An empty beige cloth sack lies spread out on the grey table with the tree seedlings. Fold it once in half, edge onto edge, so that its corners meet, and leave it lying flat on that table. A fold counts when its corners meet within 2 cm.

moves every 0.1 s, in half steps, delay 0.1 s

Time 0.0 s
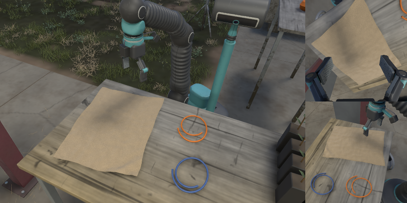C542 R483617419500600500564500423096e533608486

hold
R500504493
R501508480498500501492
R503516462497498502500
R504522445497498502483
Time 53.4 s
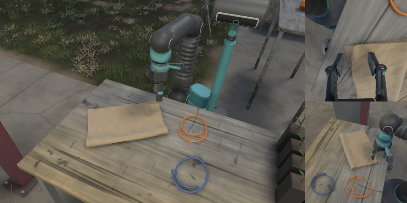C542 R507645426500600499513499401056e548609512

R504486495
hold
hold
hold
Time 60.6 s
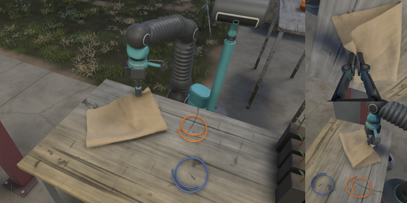C542 R487637418500600500508500400003e539608494

R496494508500496500500
R499498503
hold
hold
hold
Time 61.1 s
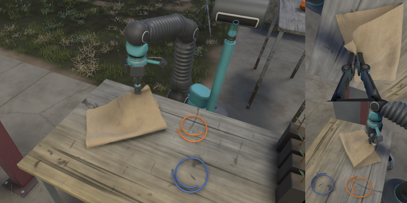C542 R486636419500600500510500401003e539608494

hold
R507504510497496499500
R516510520494492499500
R521530527484490498500
R518554527476492497500
R515560526473492496500
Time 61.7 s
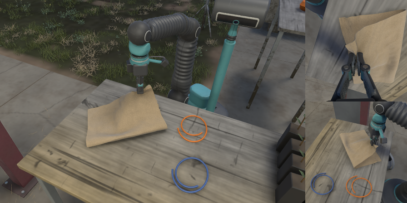C542 R489639423501600495515495401003e543608500

R514558522475494495500
R513554520478496496500
R511550517479496497500
R511542512482496498500
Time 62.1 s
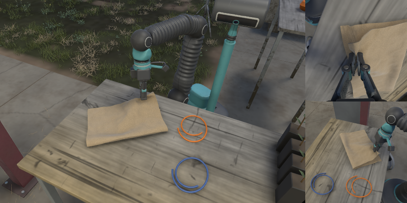C542 R492652428505597477519476405003e554609511

R509534511484496498500
R504520507
R502506503497500499500
hold
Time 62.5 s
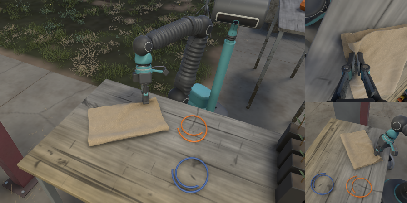C542 R494659430507594467521466408003e560611515

hold
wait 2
R500498500500500500511
R500498500500500500525
R498498501
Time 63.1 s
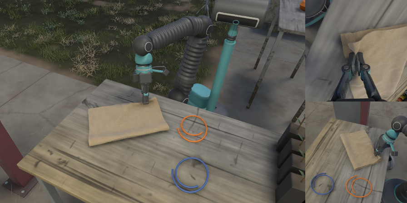C542 R494659430507594467521466408003e560611515

R498498501
R500496500
R501494502
R499484506
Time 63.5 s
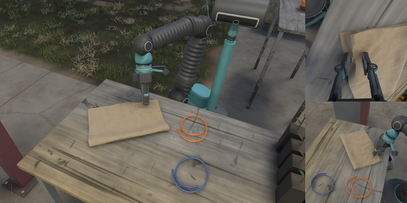C542 R494659430507594467521466408028e560611515

R498470508500500500504
R503454508504500499500
R511446505511500502514
R523450494522502504500
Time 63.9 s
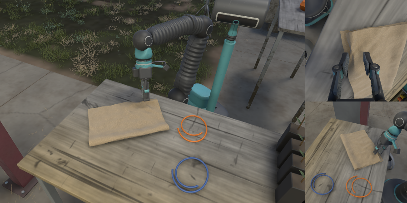C542 R494652431507594468521467408032e560611515

R534458487532504505517
R537466483533504507500
R533472485531502506508
R525480488524502503500
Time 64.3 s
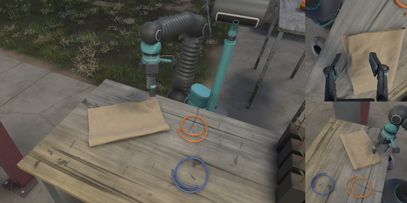C542 R500643429502599487519487403057e552610514

R518486491516502502500
hold
R502498499
hold
